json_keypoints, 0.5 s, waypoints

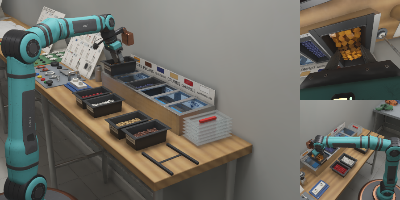R 133 690 167, 18 28 -94, -86 51 0, 63. Camera 1153 -1058 782, -40 83 -38, 90 43 -1
{"arm": {"points": [111.9, 655.6, 280.1, 168.6, 668.4, 167.2, 97.3, 711.1, 166.8]}}

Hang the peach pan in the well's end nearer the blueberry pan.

{"arm": {"points": [93.0, 707.5, 276.0, 152.2, 719.4, 163.0, 75.5, 765.3, 163.0]}}
